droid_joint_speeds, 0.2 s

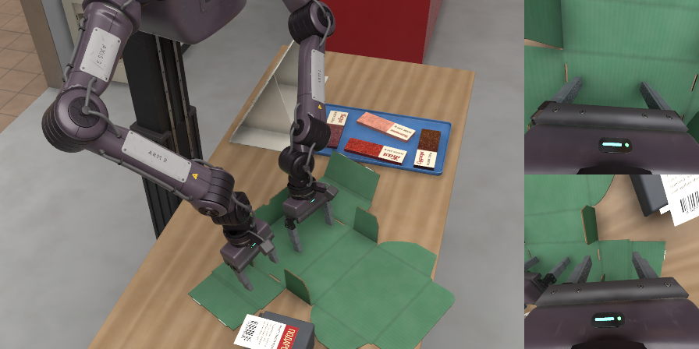R joints 36 65 -82 94 -33 -18 115, 390 -309 88, 20 14 -97, -19 -97 -18, 75. L joints 38 -3 -90 51 -33 -45 104, 408 -92 17, 25 -6 -97, -22 -97 0, 109. Torso joints 937. Base. Camera 909 -1051 1168, -42 62 -66, 85 52 -5

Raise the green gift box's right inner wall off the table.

[0.07, 0.12, -0.35, -0.21, -0.14, 0.19, -0.20, 0.31, 0.00, 0.00, 0.00, 0.00, 0.00, 0.00, 0.00, 0.00, -0.001, 0.000, 0.000, 0.00]
